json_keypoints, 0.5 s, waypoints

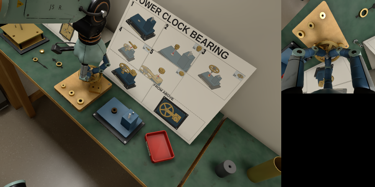R 499 240 59, 0 0 -100, 64 77 0, 10, tips 0 -16 132, 10 5 132, -11 6 132. Base. Camera 361 -188 612, 39 44 -81, 88 -43 19
{"arm": {"points": [498.6, 240.3, 179.1, 489.3, 228.6, 59.1, 508.6, 251.7, 59.1], "thumb": [0.0, -15.5, 131.8], "index": [9.9, 5.4, 132.3], "middle": [-10.9, 5.9, 132.0]}, "base": [0.0, 0.0, 0.000]}

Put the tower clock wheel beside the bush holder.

{"arm": {"points": [498.8, 241.1, 170.1, 492.8, 233.3, 50.1, 505.6, 248.6, 50.1], "thumb": [0.0, -7.7, 127.0], "index": [-2.0, -1.6, 123.4], "middle": [0.1, 0.0, 123.2]}, "base": [-0.2, 0.0, 0.000]}
